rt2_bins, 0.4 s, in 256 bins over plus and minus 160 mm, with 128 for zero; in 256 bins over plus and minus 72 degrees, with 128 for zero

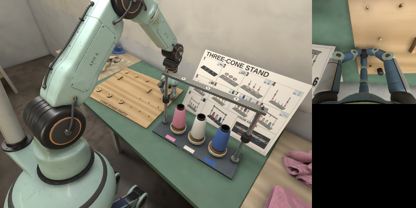R 491 -67 813, 0 0 -100, 57 82 0, 14, tips 0 -15 146, 13 7 146, -13 7 146. Base. Camera -157 -409 1397, 62 42 -66, 55 -84 -1

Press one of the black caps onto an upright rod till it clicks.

0 124 99 179 128 128 132 255 128 128 128 128 128 128 128 128 128 128 128 128
